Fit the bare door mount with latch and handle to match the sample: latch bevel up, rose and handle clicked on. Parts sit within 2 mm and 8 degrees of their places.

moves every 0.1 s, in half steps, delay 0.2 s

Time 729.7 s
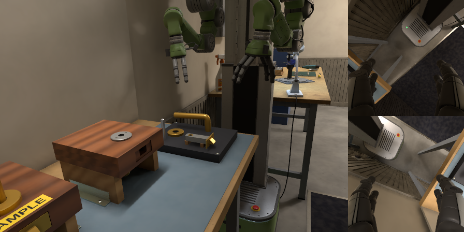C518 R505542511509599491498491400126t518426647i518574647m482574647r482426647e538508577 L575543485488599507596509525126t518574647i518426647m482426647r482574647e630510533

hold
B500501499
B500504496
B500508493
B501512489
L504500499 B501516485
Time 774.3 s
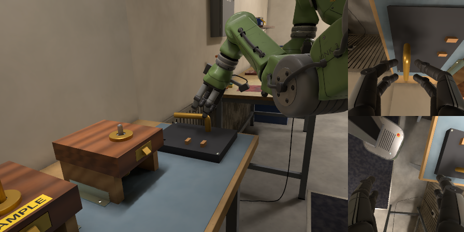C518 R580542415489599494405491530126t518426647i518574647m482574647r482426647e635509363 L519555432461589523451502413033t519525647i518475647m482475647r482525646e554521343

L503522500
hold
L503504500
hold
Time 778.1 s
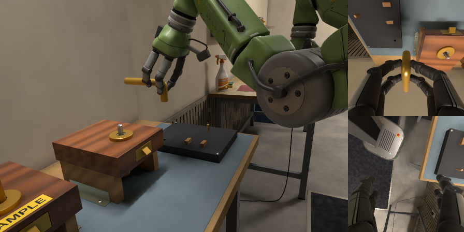C518 R580542415489599494405491530126t518426647i518574647m482574647r482426647e635509363 L485527398460588526450502414011t518513645i518486646m482487645r482514645e543518328

L432502428e473500475
L443506440e476500480
L457514454e481504484
L479518474e490506490
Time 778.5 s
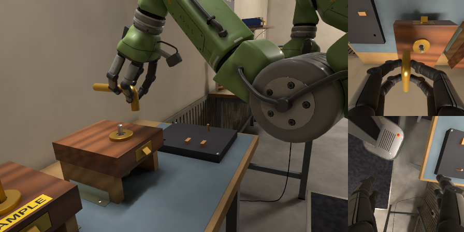C518 R580542415489599494405491530126t518426647i518574647m482574647r482426647e635509363 L469528383460588526450502414011t518513645i518486646m482487645r482514645e539519322

L495518489
L503512498
hold
hold
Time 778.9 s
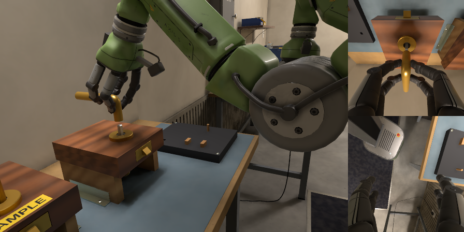C518 R580542415489599494405492530126t518426647i518574647m482574647r482426647e635509363 L463531376460588525450502414011t518513645i518486646m482487645r482514645e538520319

hold
Lt501464476i499550459m499549460r499453463
L504502499
L504506499501500502500
L504510499
L504514499
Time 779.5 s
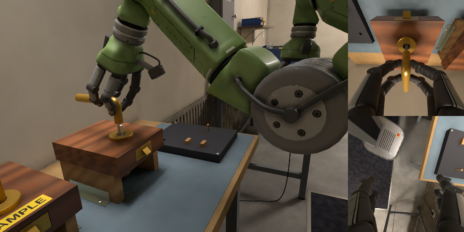C518 R580542415489599494405492530126t518426647i518574647m482574647r482426647e635509363 L463532376460588525450502413011t519513645i518486646m482487645r482514645e538520319

L504516499
L504516502
L503514500
L504508499
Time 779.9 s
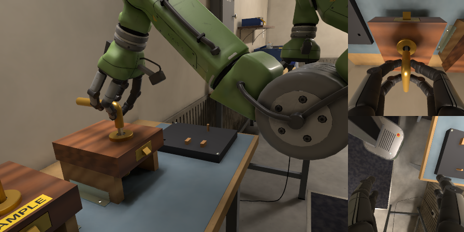C518 R580542415489599494405491530126t518426647i518574647m482574647r482426647e635509363 L463535376459588525450502413011t519513645i518486646m482487645r482514645e539522318

L504502499
hold
hold
L504512499
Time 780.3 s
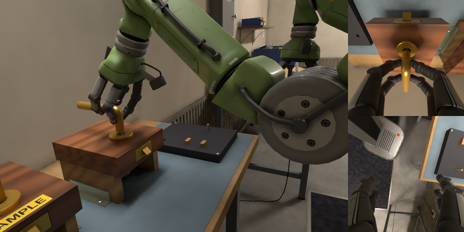C518 R580542415489599494405492530126t518426647i518574647m482574647r482426647e635509363 L463537376459588525450502413011t519513645i518486646m482487645r482514645e540523318

L504524499
L504530499
L503528500
L503534500
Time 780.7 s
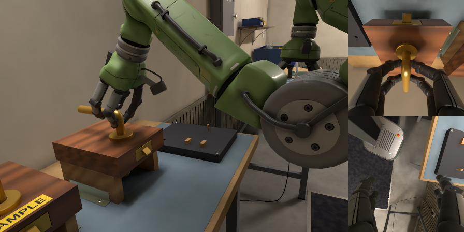C518 R580542415489599494405491530126t518426647i518574647m482574647r482426647e635509363 L463539376459588526450502413011t519513645i518486646m482487645r482514645e540524317

L504540499
L503540500
L503536500
L503524500
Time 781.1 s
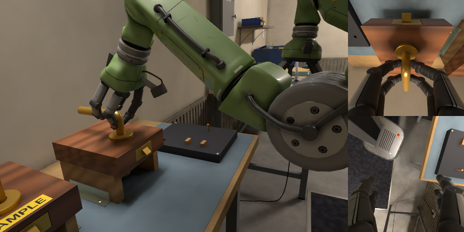C518 R581542415489599494405491529126t518426647i518574647m482574647r482426647e635509364 L463540376458587526450502414011t519513645i518486645m482487645r482514645e541524317

L503510500
L503502500
L504496499
L504494499
